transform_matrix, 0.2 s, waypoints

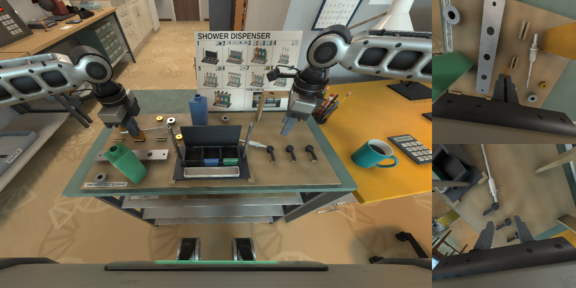R 431 -213 122, 0 1 -100, 93 -36 -1, 44. L 438 265 87, 1 0 -100, 100 3 1, 3. Base. Head 0 52. Camera 115 0 434, 62 0 -79, 0 -100 0
right matrix: 0.358 0.934 -0.003 0.431 0.934 -0.358 0.006 -0.213 0.004 -0.005 -1.000 0.122; gripper: 0.044
left matrix: -0.025 1.000 0.013 0.438 1.000 0.025 0.002 0.265 0.001 0.013 -1.000 0.087; gripper: 0.003
base: 0.000 0.000 0.000
head: 0.001 0.908

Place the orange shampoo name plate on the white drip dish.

left matrix: -0.025 1.000 0.004 0.400 1.000 0.025 0.002 0.232 0.001 0.004 -1.000 0.114; gripper: 0.000
head: 0.004 0.907
